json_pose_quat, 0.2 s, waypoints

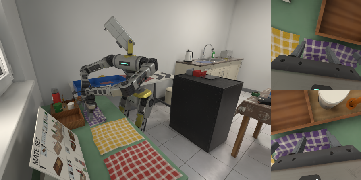R 385 -237 52, 16 -6 -99, -34 -94 0, 69. L 448 -62 51, 16 -6 -99, -34 -94 0, 69. Base. Camera 902 746 592, -73 -58 -35, -62 78 -1
{"right": {"position": [0.385, -0.237, 0.052], "rotation": [0.016, 0.981, -0.172, 0.083], "gripper": 0.069}, "left": {"position": [0.448, -0.062, 0.051], "rotation": [0.014, 0.982, -0.170, 0.082], "gripper": 0.069}, "base": [0.000, 0.000, 0.000]}

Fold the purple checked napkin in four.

{"right": {"position": [0.387, -0.238, 0.032], "rotation": [0.015, 0.981, -0.172, 0.084]}, "left": {"position": [0.449, -0.063, 0.032], "rotation": [0.016, 0.981, -0.171, 0.086]}}
